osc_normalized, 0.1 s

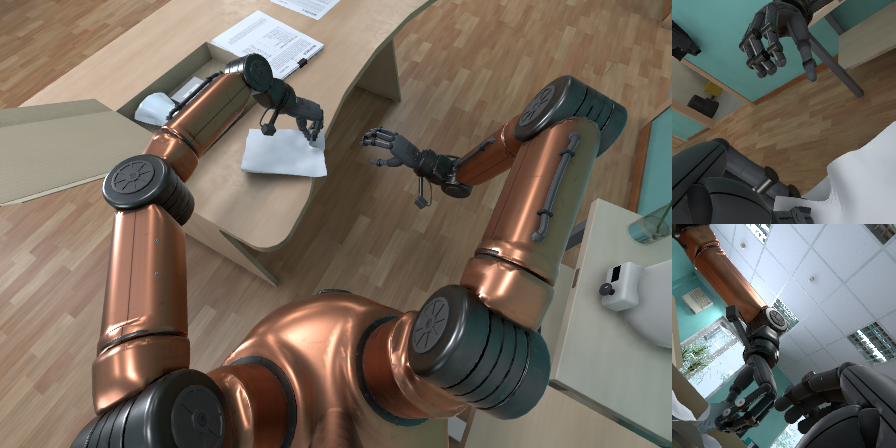R 487 -221 809, 55 69 -47, 29 37 88, 50, tips 13 8 105, 17 70 105, 3 71 106, -10 71 102. L 580 -101 799, 1 -2 -100, 2 100 -2, 0, tips 13 -33 106, 18 -42 105, 4 -40 106, -11 -39 102. Camera 41 -16 1402, 43 -12 -90, -26 -97 0

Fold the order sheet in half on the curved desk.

[0.000, 0.000, 0.000, 0.000, 0.000, 0.000, -0.24, 0.000, 0.000, 0.000, 0.000, 0.000, 0.000, 0.000, 0.000, 0.000, 0.000, 0.000, 0.000, -0.004, -0.011, -0.010, -0.006, 0.003, -0.024, 1.00, 0.000, 0.000, 0.000, 0.000, 0.000, 0.000, 0.000, 0.000, 0.000, 0.000, 0.000, 0.000]
